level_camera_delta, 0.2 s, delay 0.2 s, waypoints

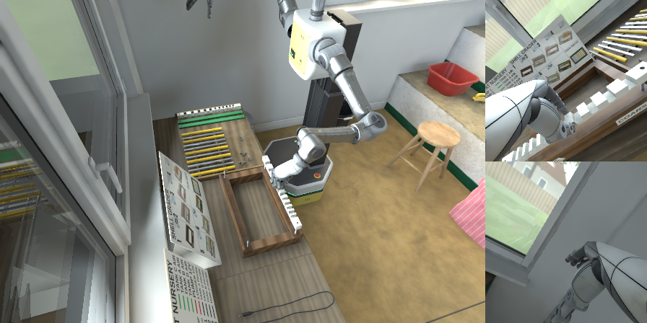R -240 608 1721, -41 90 -12, -90 -43 -11, 104, tips 9 -10 133, 25 112 135, 7 113 135, -11 113 131. L 163 964 768, 0 100 -3, 96 1 29, 7, tips 16 -35 134, 17 -68 135, 7 -48 67, -11 -47 60. Base. Camera 1101, 0 73 69, 100 0 0

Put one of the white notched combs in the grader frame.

R500500500500500500500t500500500i500500500m500500500r500500500 L501501501501500501493t502461481i508540479m500500500r500501500 B500500500
